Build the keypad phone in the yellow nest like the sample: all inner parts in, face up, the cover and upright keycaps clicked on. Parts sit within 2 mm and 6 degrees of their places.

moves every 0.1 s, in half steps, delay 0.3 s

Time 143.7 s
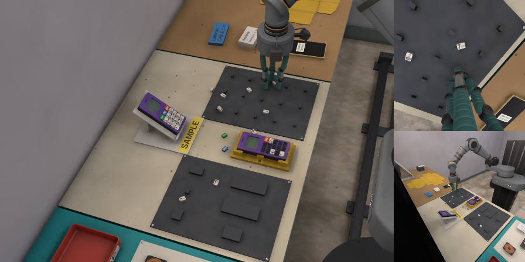C550 R537757515500600500417500555028e573648484

hold
R498498496
R498494496500506498500
R498490494502518496500
R496492494508540495500
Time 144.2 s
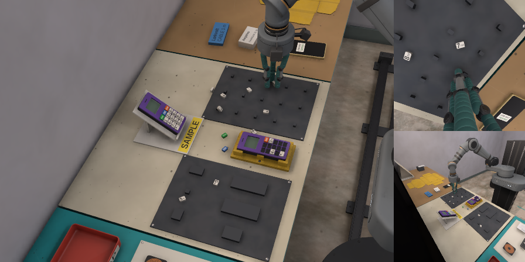C550 R538757515500600500417500556019e573648484

R500494494515564491500
R502496494521578491500e482504475
R500498494525582492500
R502500494526584496500
R501500492528584498500
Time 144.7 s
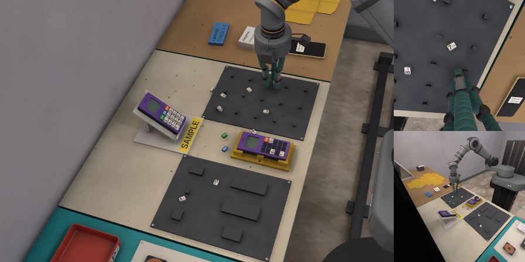C550 R538756514507600507442498581019e570646481

R503500492532584500500
R503498492536584502500
R501498492538582506500
R501498492540580509500
R502498494541578511500e475530476
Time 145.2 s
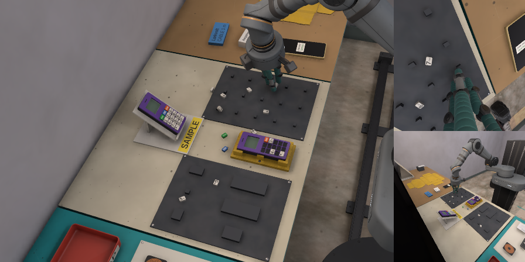C550 R539756512522595523514474596019e564648474

R502500494543576513500
R503500492545576517500
R501500492549572519500
R501500492551570519500
R503500492551566521500
